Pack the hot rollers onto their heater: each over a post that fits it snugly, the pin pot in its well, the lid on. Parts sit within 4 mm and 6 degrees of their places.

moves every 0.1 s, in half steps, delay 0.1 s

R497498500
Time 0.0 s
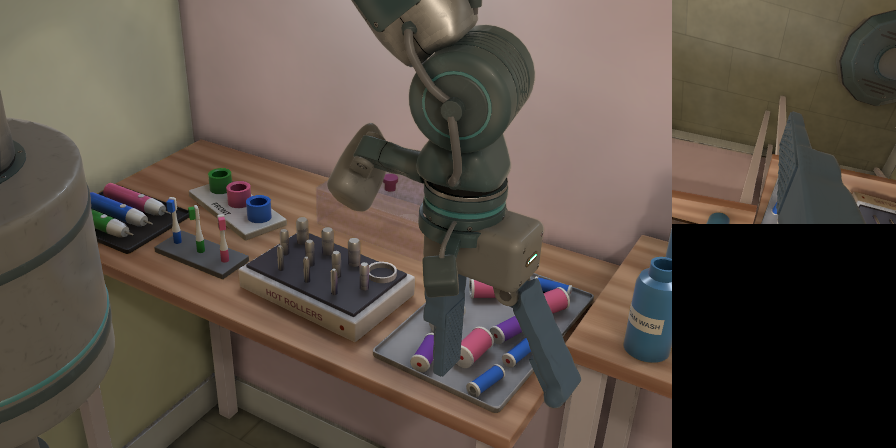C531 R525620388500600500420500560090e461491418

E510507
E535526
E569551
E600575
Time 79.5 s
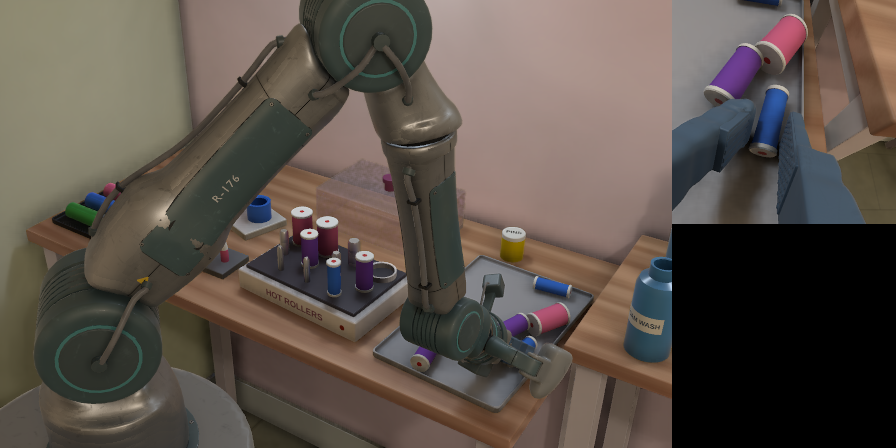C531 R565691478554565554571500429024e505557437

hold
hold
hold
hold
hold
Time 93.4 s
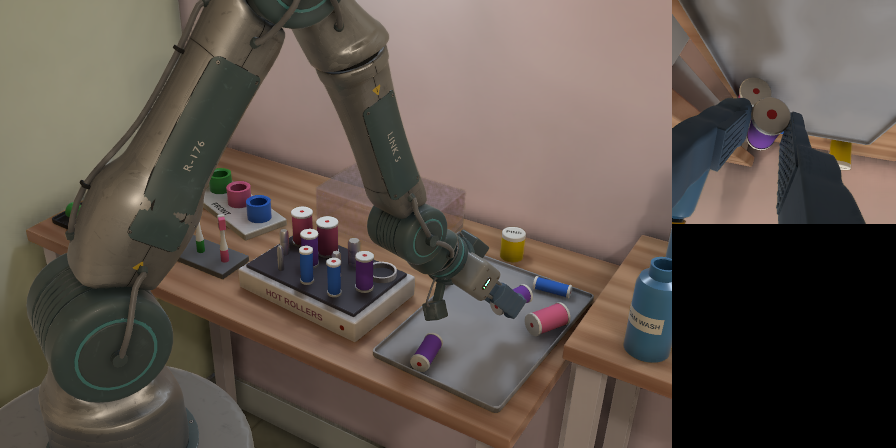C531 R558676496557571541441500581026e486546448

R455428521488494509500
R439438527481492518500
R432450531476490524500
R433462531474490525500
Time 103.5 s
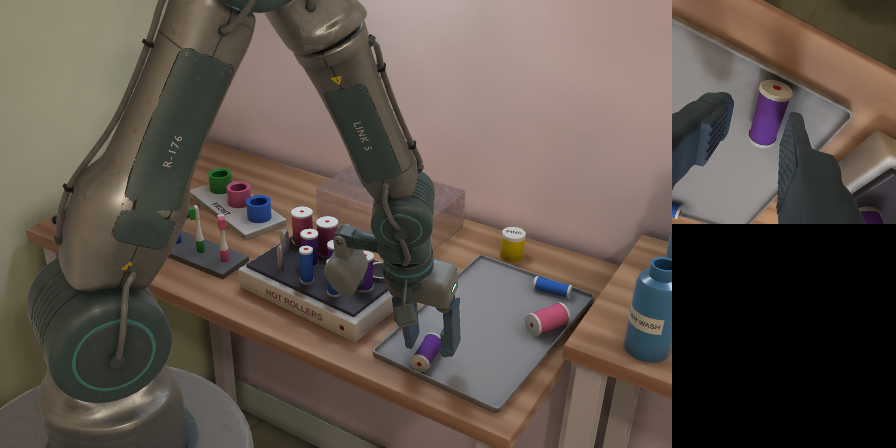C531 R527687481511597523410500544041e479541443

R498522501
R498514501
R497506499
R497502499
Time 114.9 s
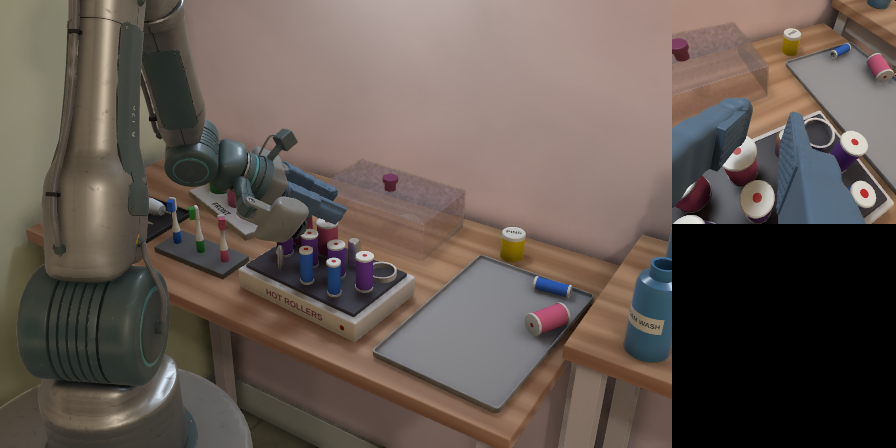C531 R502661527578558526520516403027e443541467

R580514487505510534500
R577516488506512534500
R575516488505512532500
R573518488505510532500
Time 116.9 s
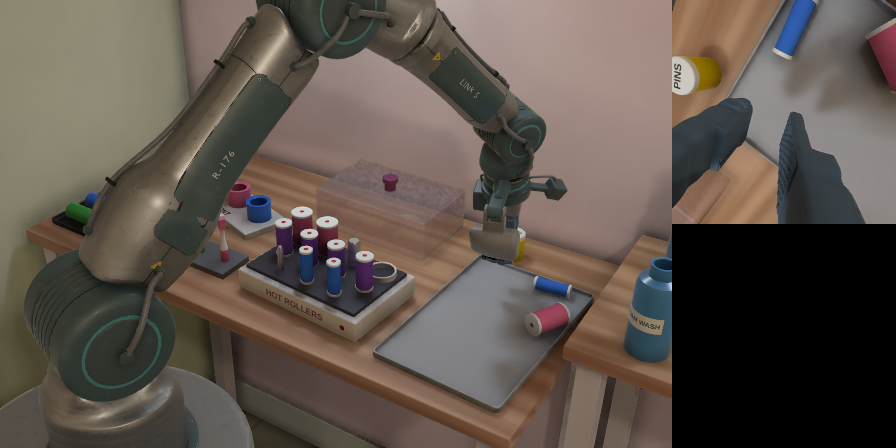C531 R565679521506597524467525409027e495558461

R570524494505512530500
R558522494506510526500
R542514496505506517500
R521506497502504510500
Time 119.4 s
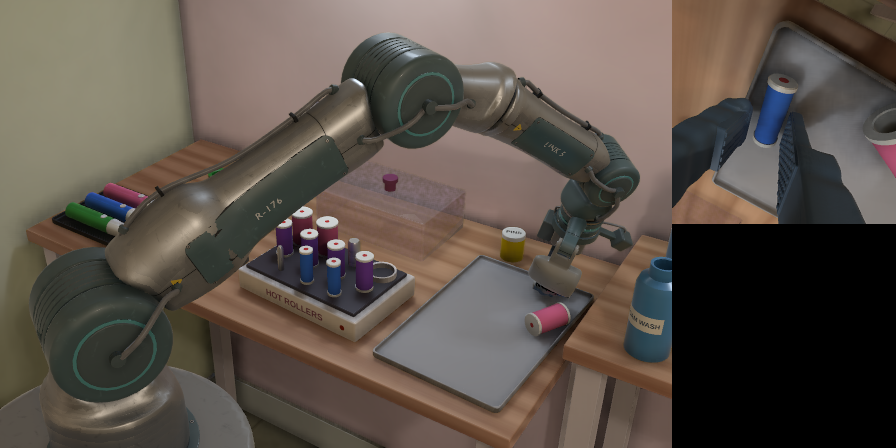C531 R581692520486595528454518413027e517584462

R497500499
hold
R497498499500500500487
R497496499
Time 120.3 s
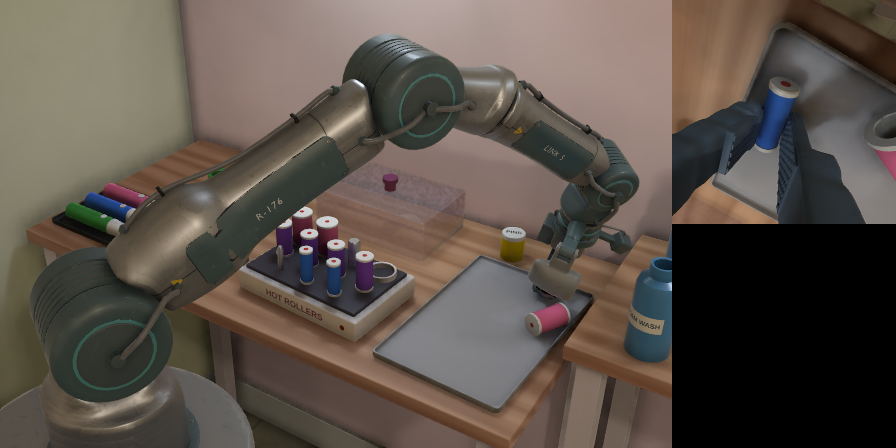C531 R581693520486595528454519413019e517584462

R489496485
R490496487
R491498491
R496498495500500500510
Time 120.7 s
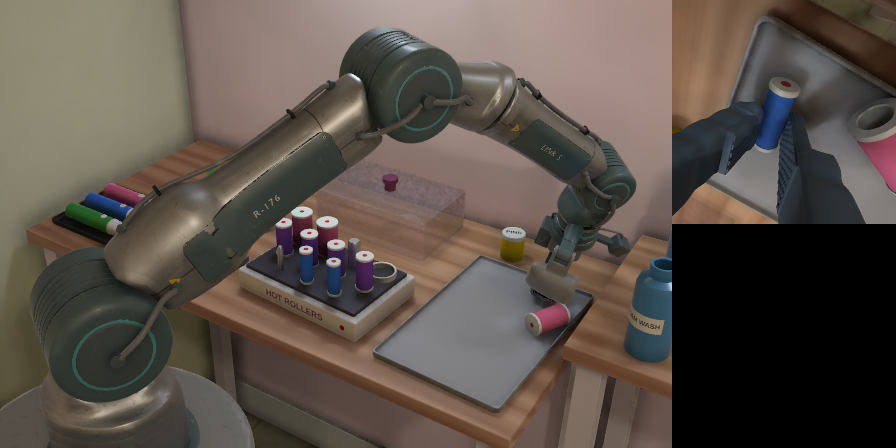C531 R579693517486595528455519413018e516581460

R497498499500500500505
hold
hold
hold
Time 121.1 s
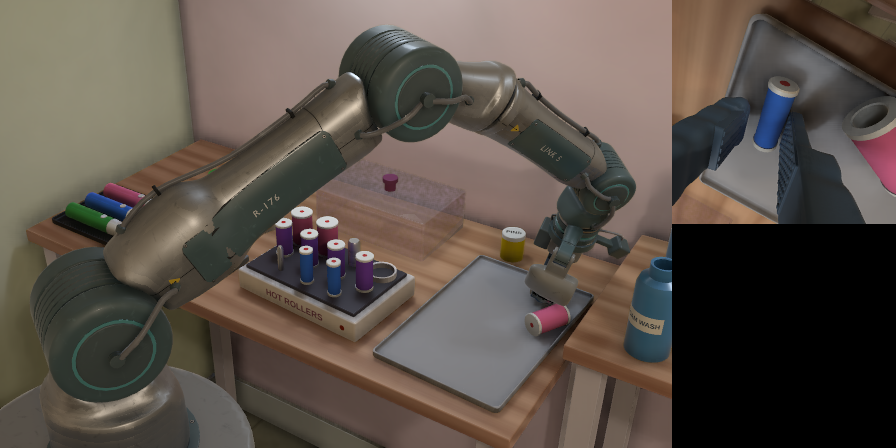C531 R579693517486595528454519413024e516581460

hold
R497496499498500501503
R497496499495500503500
R497498499488500508500
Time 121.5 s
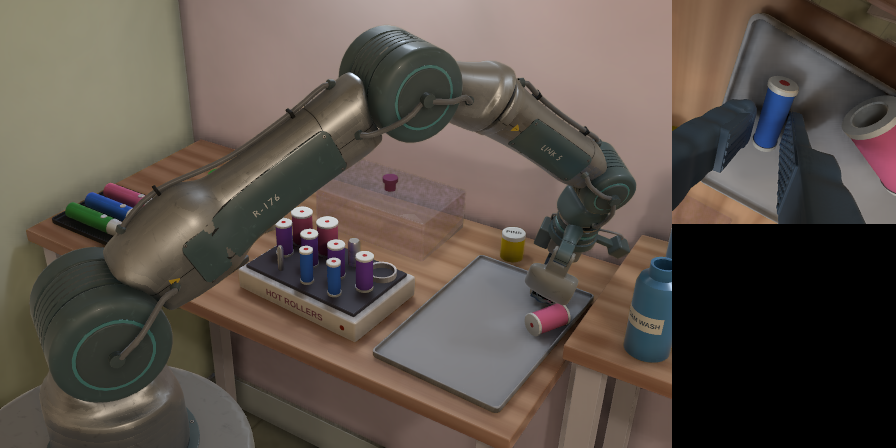C531 R579693516486595527454518413024e516581461

R497500499479500512500
R497500499477500513500
R497498499484500508500
R496496497491500505500
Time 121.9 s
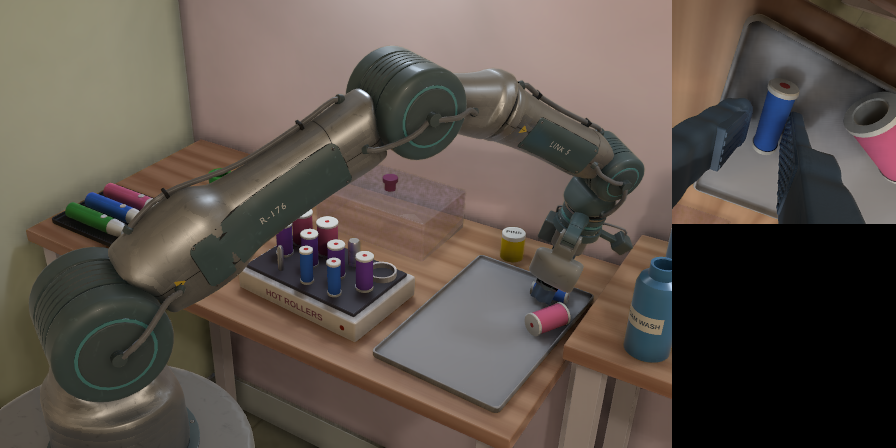C531 R579693517478597514454503411027e518588464

hold
R497498499
hold
R497498499502500499473
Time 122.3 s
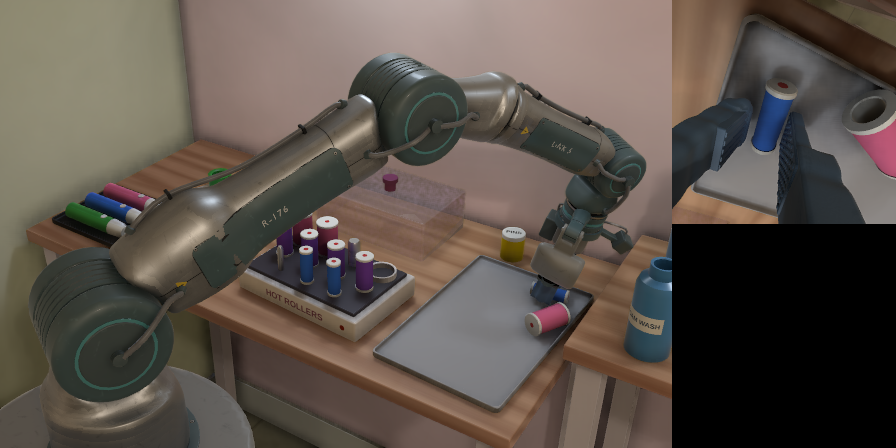C531 R579693516477597512454500411027e518591465

R497496499
hold
hold
hold
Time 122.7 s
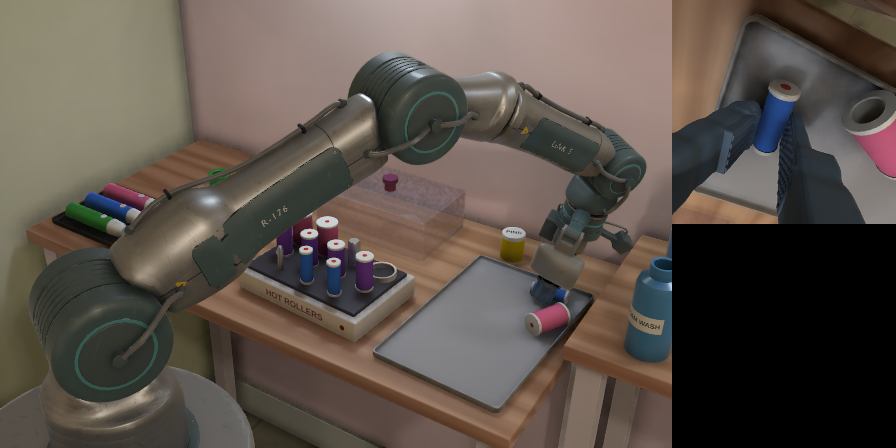C531 R579693516477596513454500411020e518590465

hold
R497490499
R497476499
R491458500498498496500
R478438500498498492500
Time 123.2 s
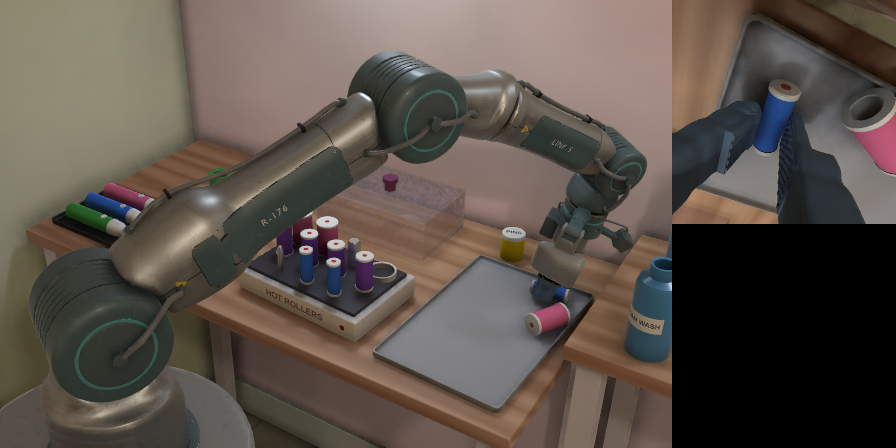C531 R579691516477596513454500411020e518589465

R460430501496496484500
R442432501494492476500
R429442502492490470500
R426452502492490469500
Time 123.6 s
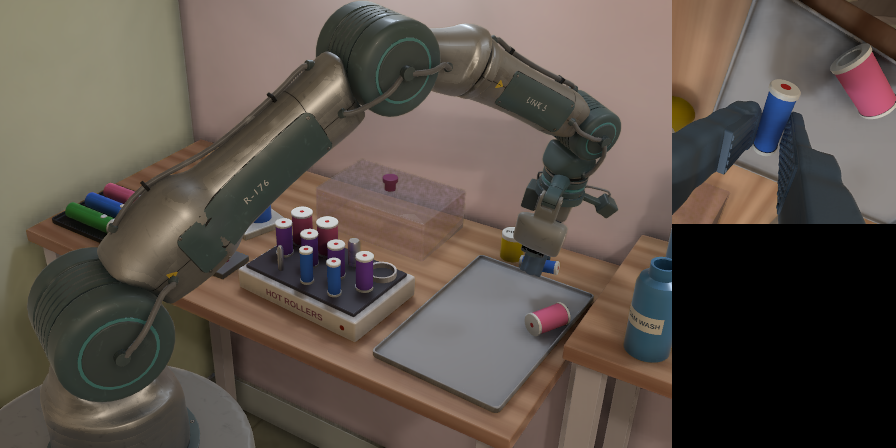C531 R570677517490599509458504409020e502567464

R427460502492490468500
R426466501492488466500
R425468502493488466500
R424470503492490467500
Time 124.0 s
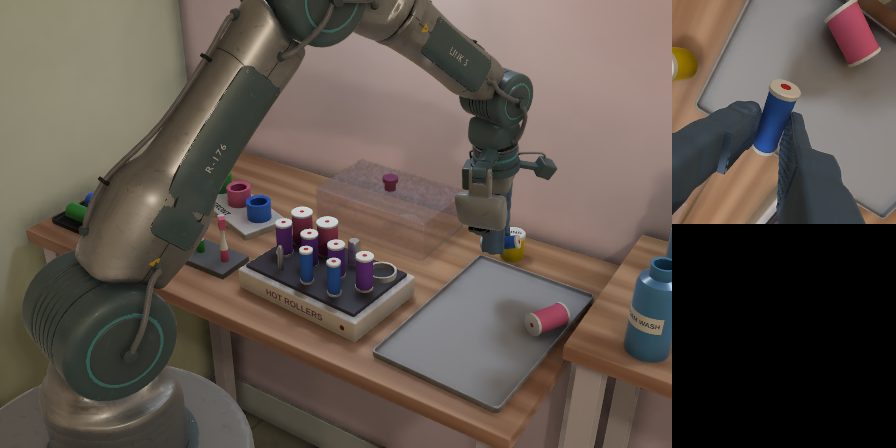C531 R557670517511599504465508407020e488554462

R425474504493490469500
R427476504493490468500
R429478502492490469500
R430480502493490469500
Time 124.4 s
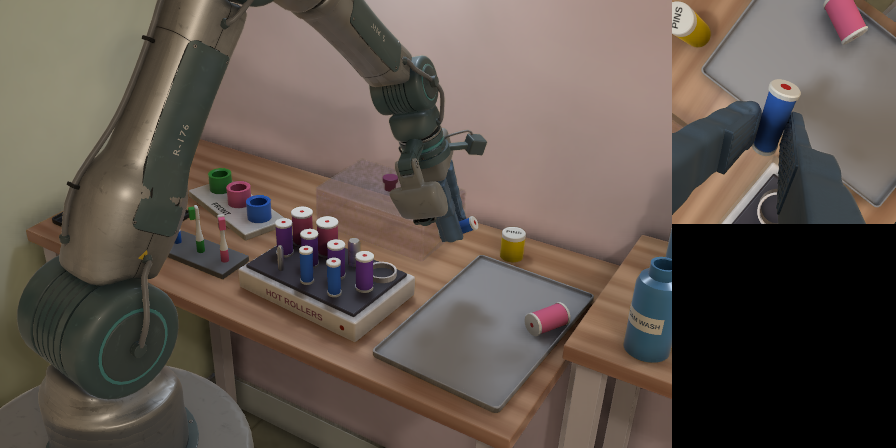C531 R541665518534594502475511404020e471544460

R432482503493492469500
R430484502492492469500
R428486501492490469500
R425486503492490467500
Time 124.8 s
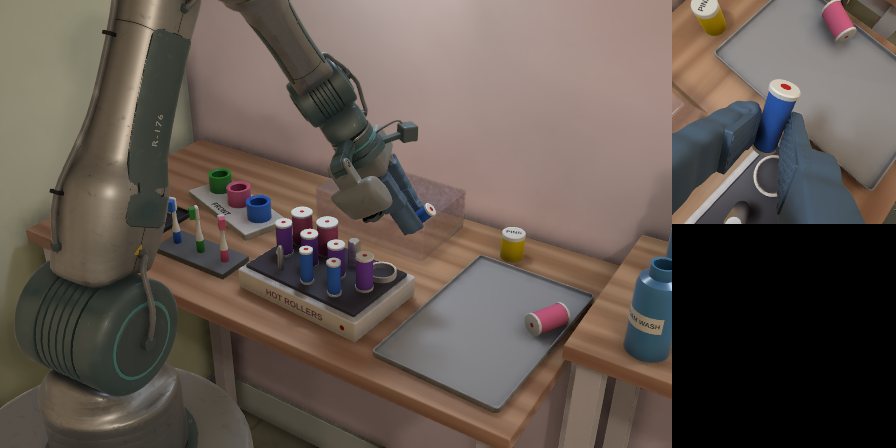C531 R526662518554584500484510402020e459540460

R425486503493490467500
R425488504494490467500
R426490504494490466500
R424494505493490467500
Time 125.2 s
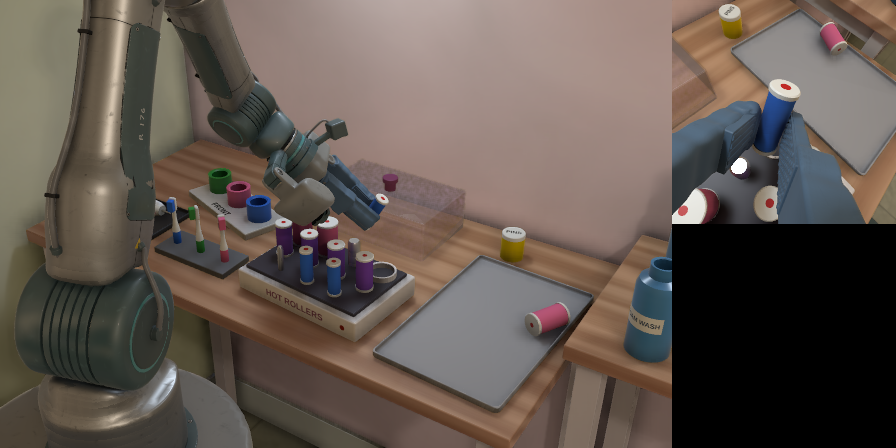C531 R510659519573568501494507400020e448539463

R424496503492490467500
R424500503493490469500
R424504503494488468500
R424510502493490466500
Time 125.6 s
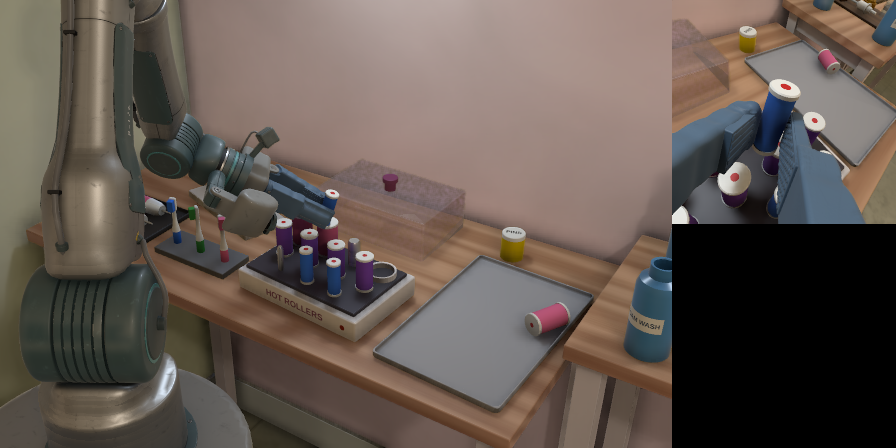C531 R494659521587549504503503400020e437544473

R432516503493492470500
R446520502496494478500
R468516499498494486500
R486506497
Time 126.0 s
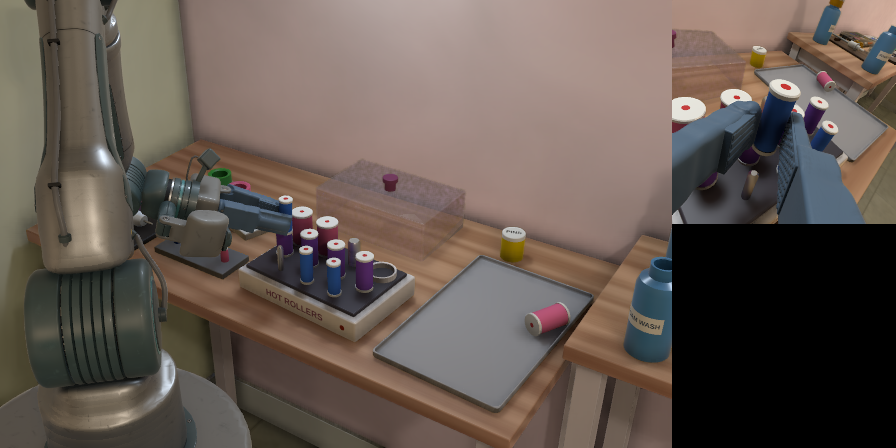C531 R479662522595529508510497401020e424554485

hold
hold
hold
hold
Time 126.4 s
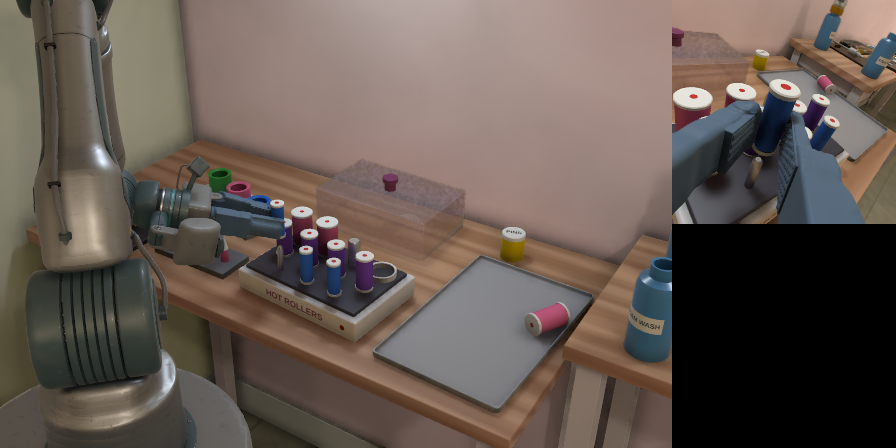C531 R477663522596527510511496401020e422555487

hold
R503498497
hold
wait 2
R500508498
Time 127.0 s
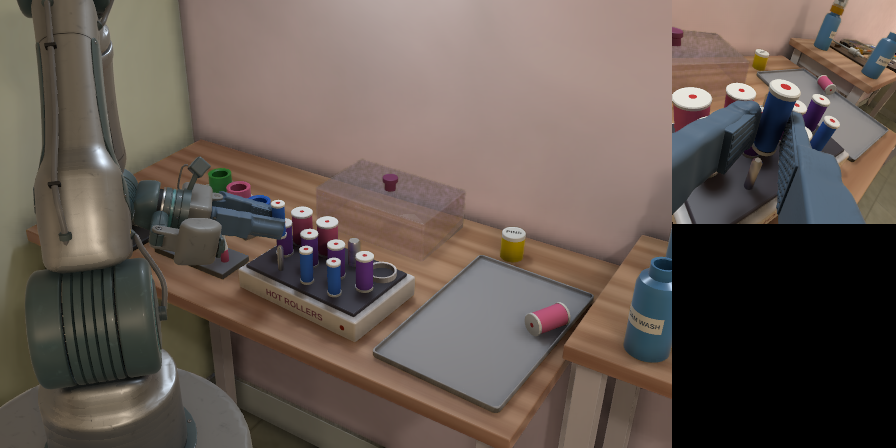C531 R478663522596527510511496401020e422555487

R500518498502500499500
R500520498
R500518498
R501516496
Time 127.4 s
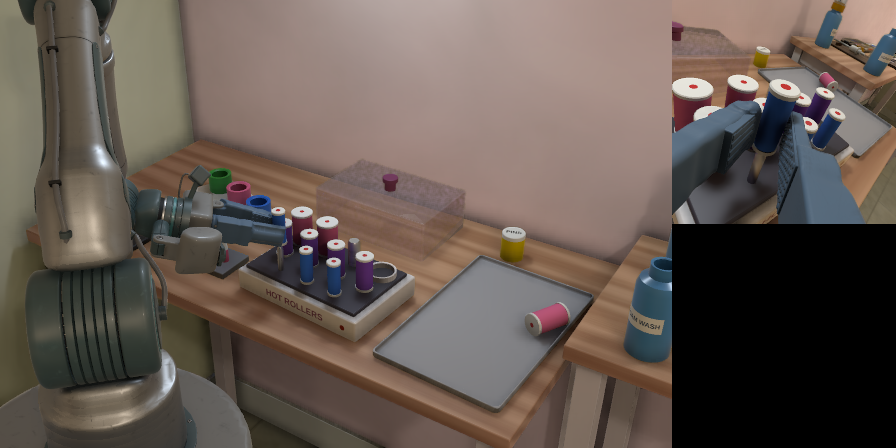C531 R478667522596526510511497401020e421558490

R501518496
R500526498
R500536498
R502540498
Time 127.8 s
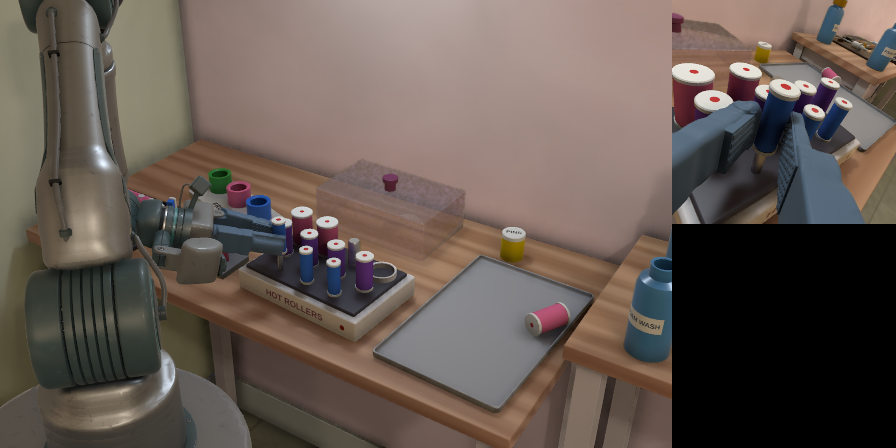C531 R478672522596525510511498401020e420562493

R502538498
R501530496
R501522496
hold
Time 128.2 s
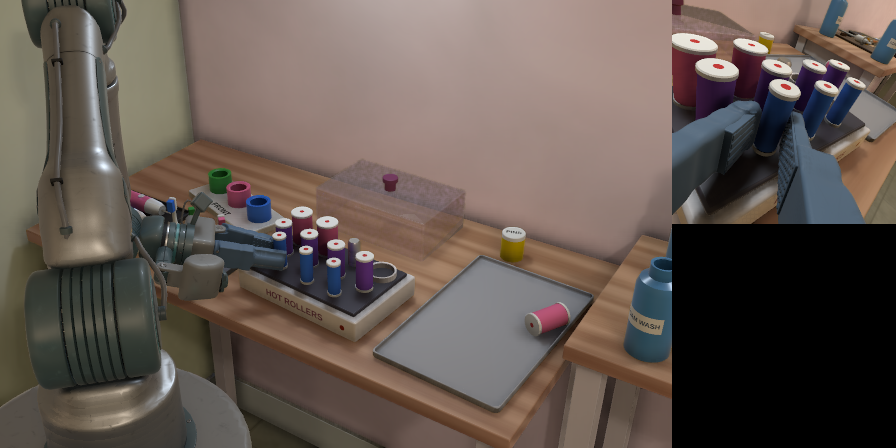C531 R478678522596525510511497401020e419568498

R503506496
hold
hold
R500502498500502502510
R500500498500502502504
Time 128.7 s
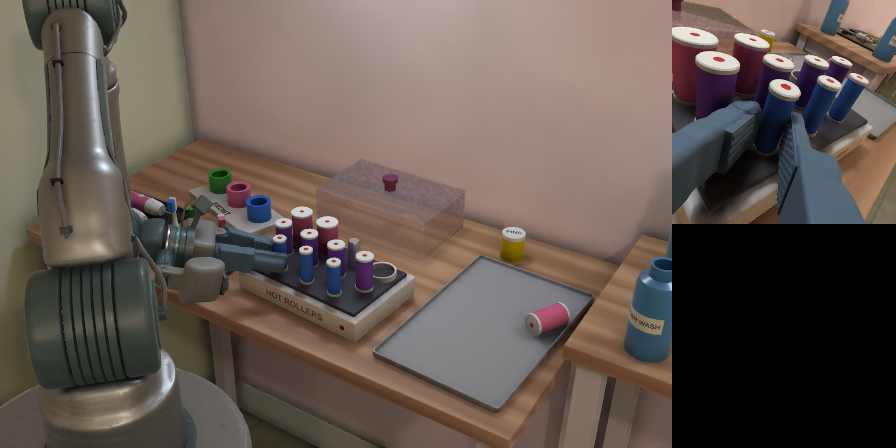C531 R478679522596525510511497401020e419569499

hold
R502498498500500500503
R501498494
R500494488
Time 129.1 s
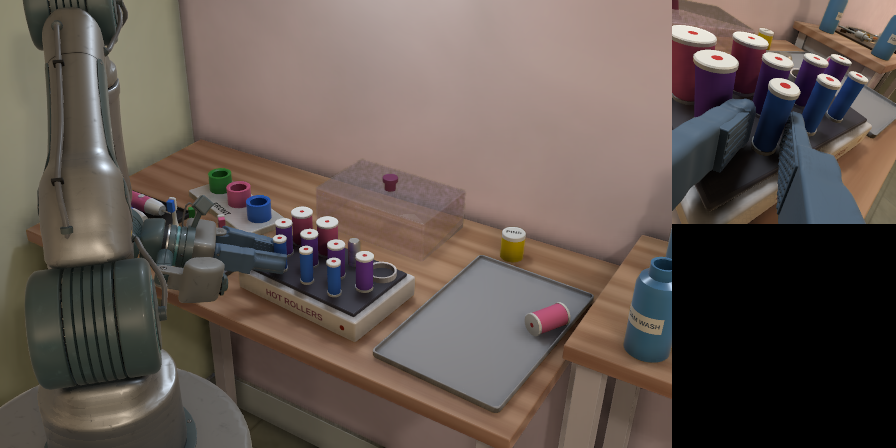C531 R478679521596526509510498401028e419569499

R492484488
R483472493
R472458495
R471448492
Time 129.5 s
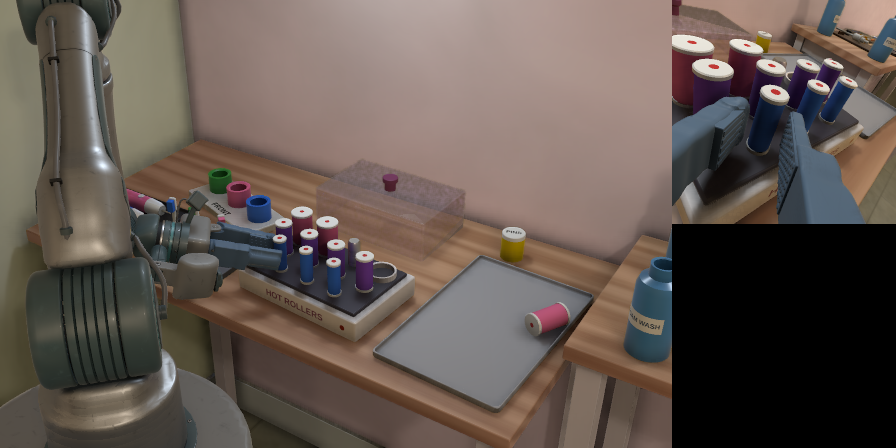C531 R475675520596526510511497401029e418566496

R489434492506504501500
R514428492512510502500
R536434488520516505500
R546446486526522506519
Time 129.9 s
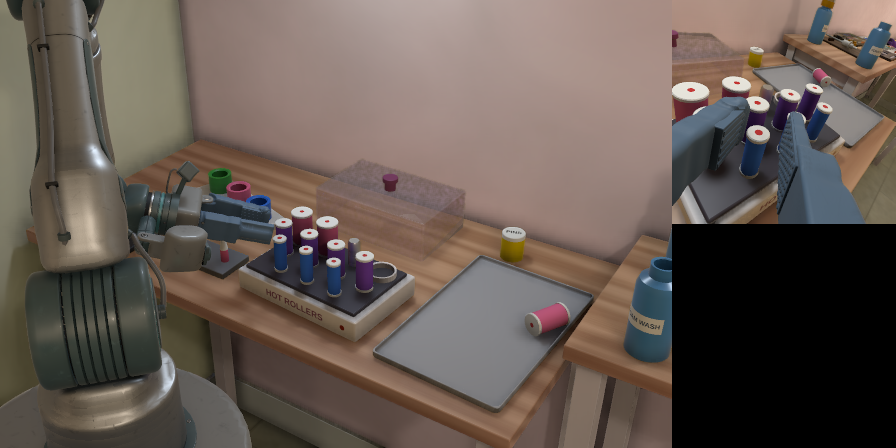C531 R475662519596527507506503400029e419556487

R550460486529524505500
R548470486529524504500
R547478486528524504500
R548484487529524505500
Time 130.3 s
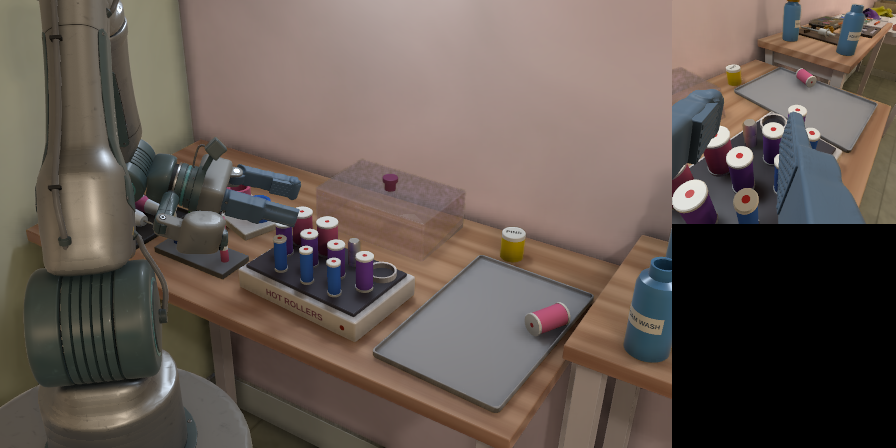C531 R485655516595531496488523403048e428549480

R549488487530524507500
R550490486529524505500
R549490487528522504500
R548494488528522507500
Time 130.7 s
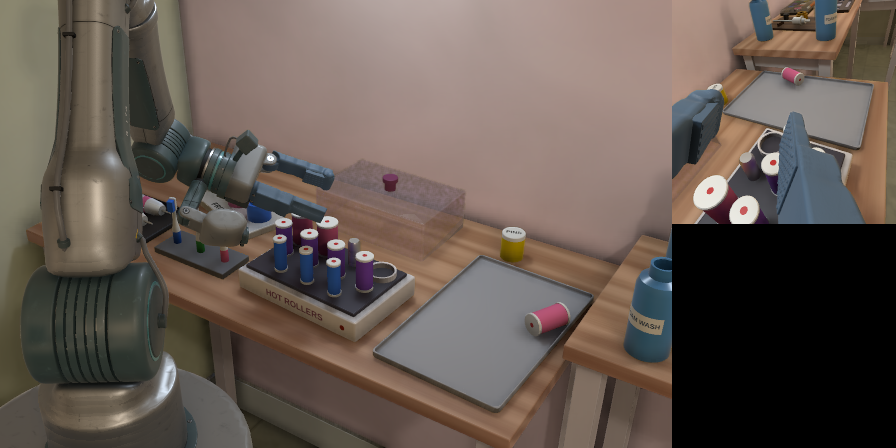C531 R495653514592537486471542414048e435546477

R549496485530524507500
R549498486530524506500
R549498487530522506500
R547500489527522506500
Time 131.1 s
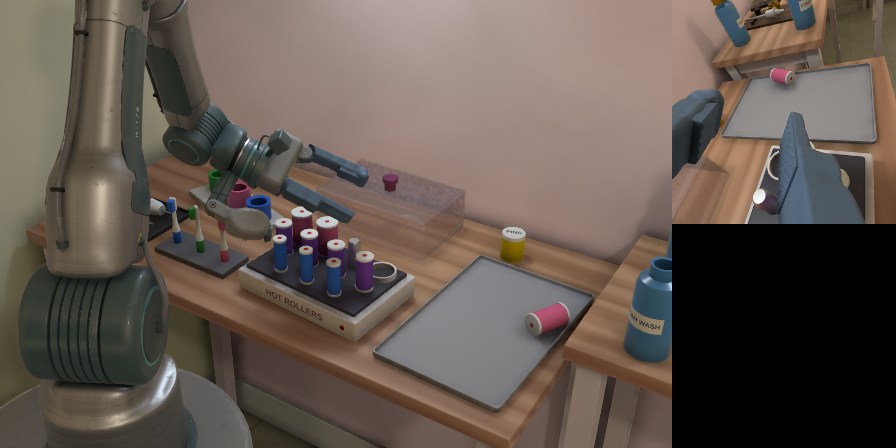C531 R506652512587545480455557432048e442544473

R546500487528524505500
R547502489529524506500
R548504489529522506500
R548504487529522507500
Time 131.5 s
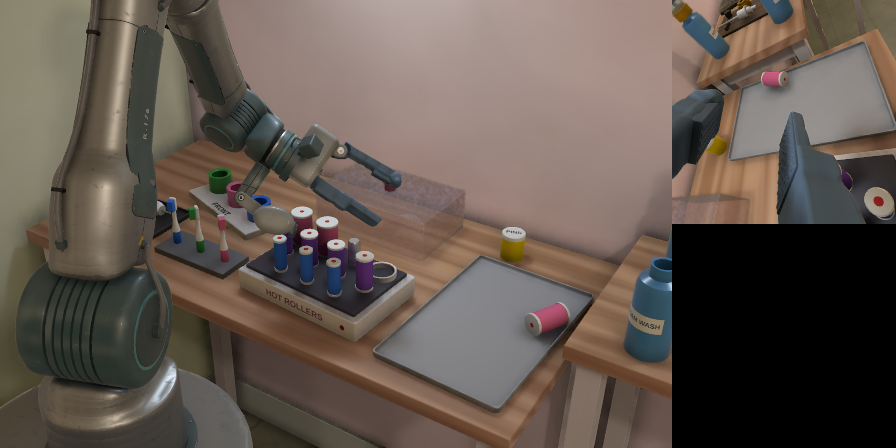C531 R516653510581553475442567454048e449543471

R547504487530524506500
R548506488530524505500
R548508490528522506500
R548508490528522507500
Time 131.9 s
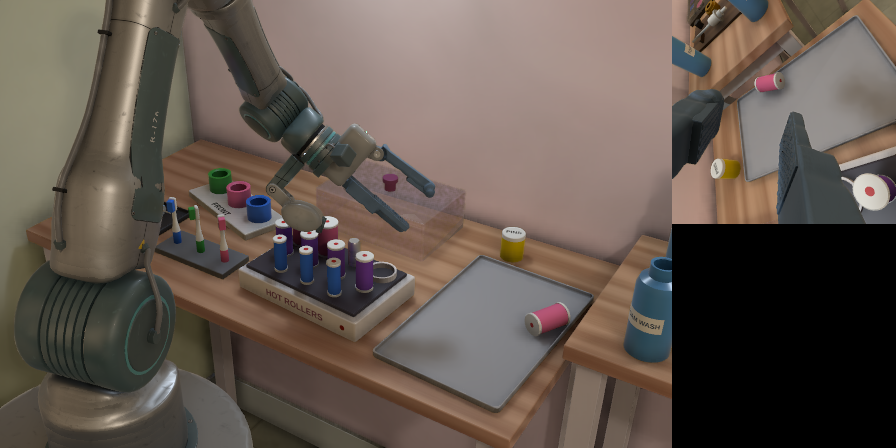C531 R528655508573563474432571483048e456542467

R545508490529524506500
R547510490529524505500
R547512490529522505500
R547512490530522506500
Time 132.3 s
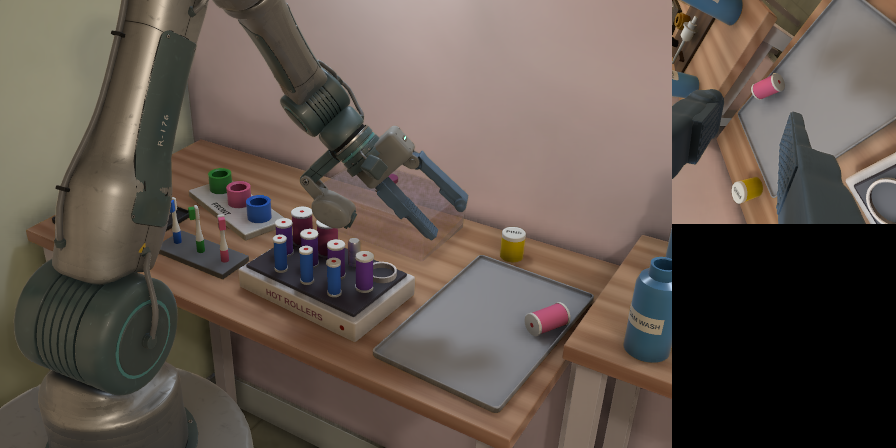C531 R537658506566571475428570507048e461543465

R547512490530522505500
R547514490529524506500
R545514491530524507500
R546516492530524505500
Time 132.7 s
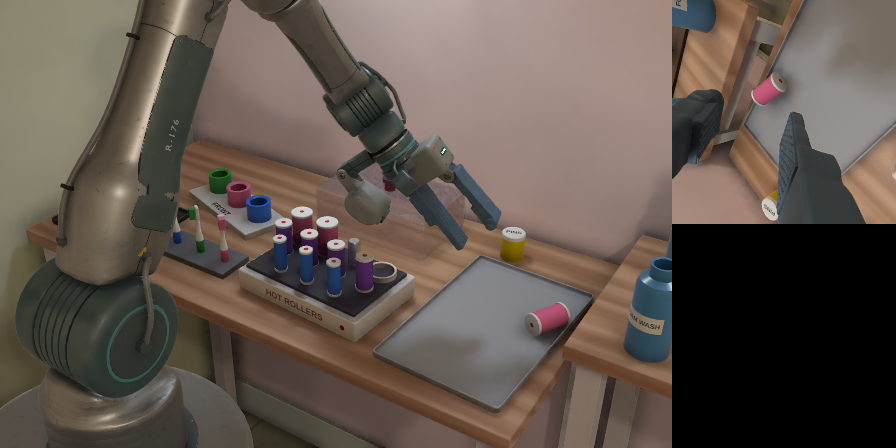C531 R547661505559578480429562534048e467543462

R547518492528522505500
R547520492528522506500
R546520492529522506500
R545522493529524505500
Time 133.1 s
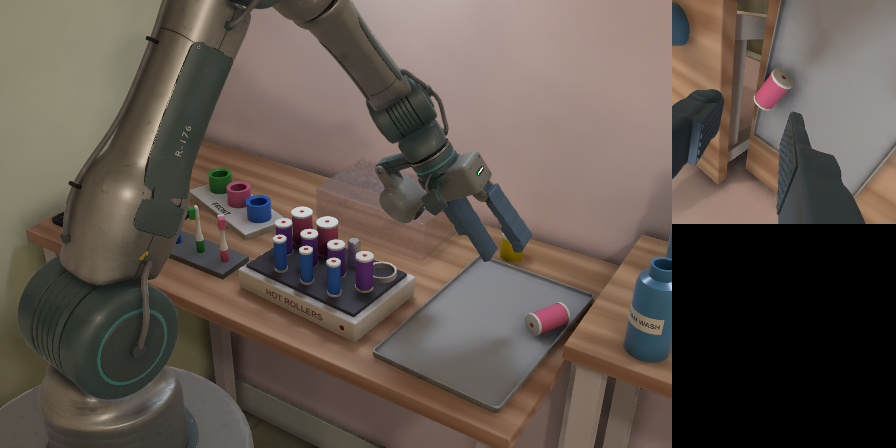C531 R557665503552584488434549557048e474545461

R546526492530524504500
R546530494529522505500
R547538492529522506500
R544542493528522505500
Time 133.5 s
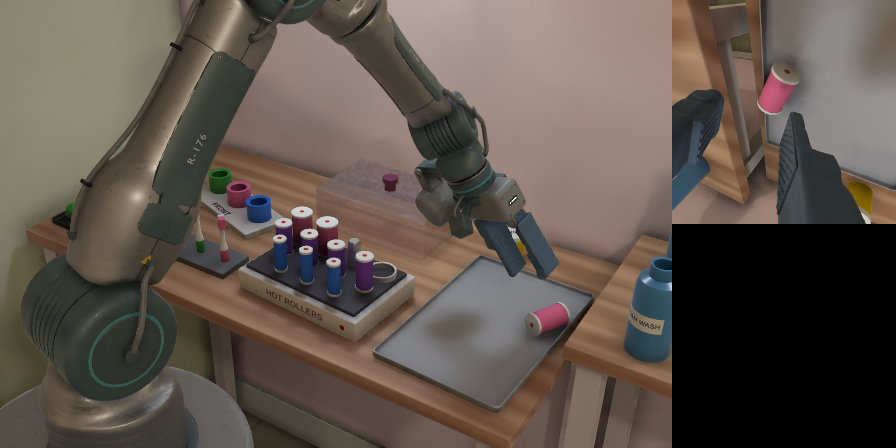C531 R567672502547588498444532577048e482548459

R532548494521518503500
R520544497513510503500
R507528500506504502500
hold
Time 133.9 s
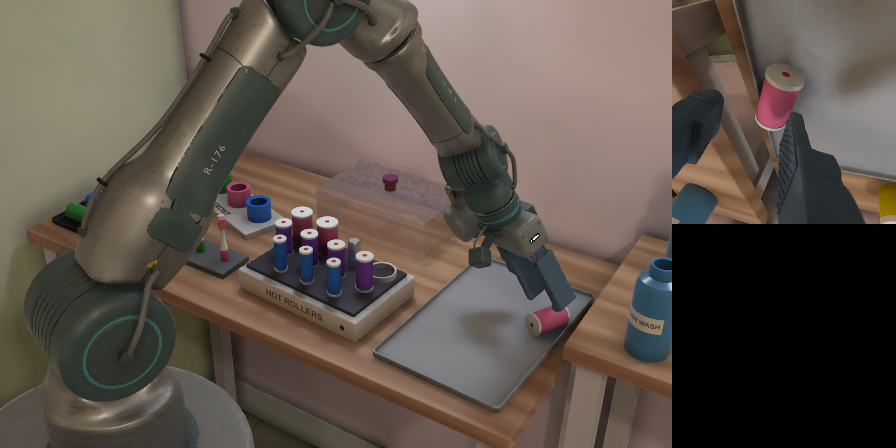C531 R574682501544589505453519586048e491554459

R497496498501500498500
R497496498
hold
hold
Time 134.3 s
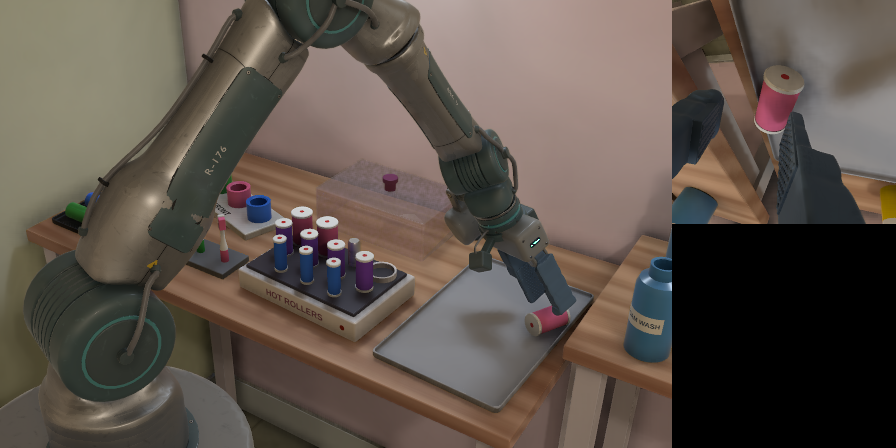C531 R574682501545589505453518586048e492555459

hold
R497496501
R494496501
hold
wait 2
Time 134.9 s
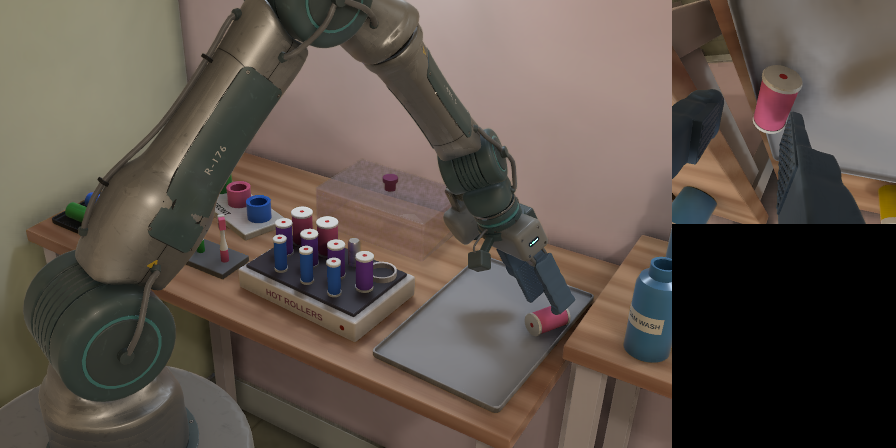C531 R574682501545589505453519586048e492555459

R498508499
R497520501
R497530501
R498532499
R498528499
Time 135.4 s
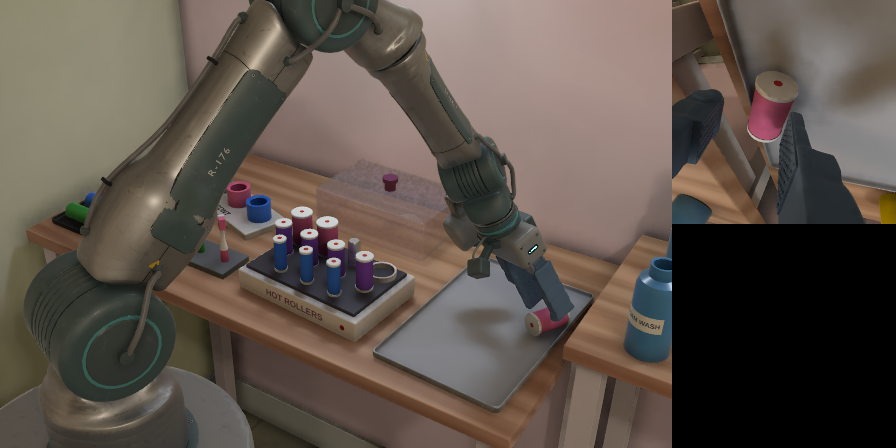C531 R574686502545589505453518586048e494557461

R498524499
R497514501
R497506498
R497500498
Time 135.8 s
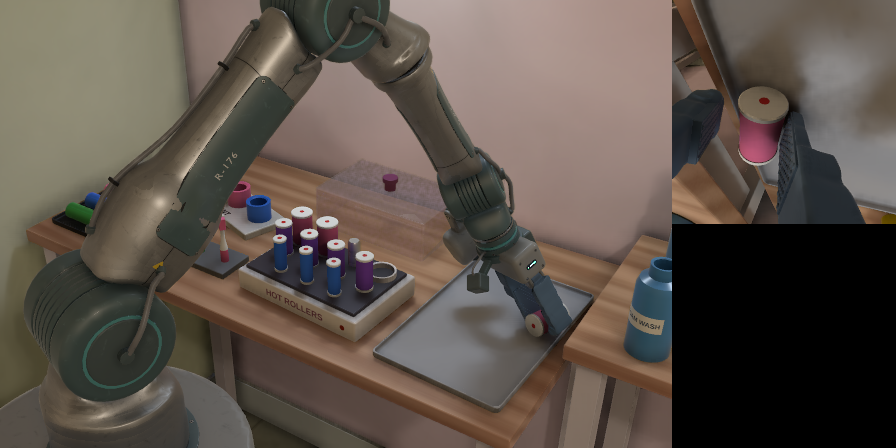C531 R574692502545589505453518586048e496560462

hold
hold
R497498501500500500460
R497498501500500500460
R497496501500500500460
